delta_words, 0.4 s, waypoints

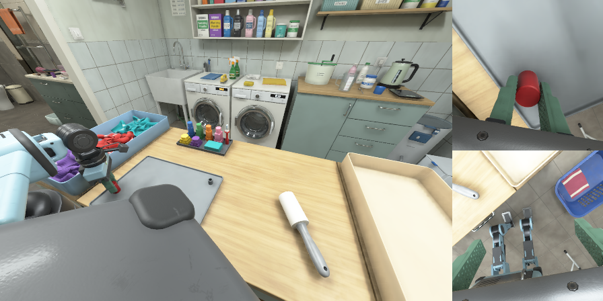R 327 127 -44, 0 100 0, 68 0 -73, 110. L -408 437 349, 0 100 0, 45 0 -89, 26. Base. Head 47 38. Camera 469, 0 62 79, 100 0 0

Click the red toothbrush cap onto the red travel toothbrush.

R left 1 up 1 L right 15 up 17 away 11 tipaway 0 close 24 B500500500
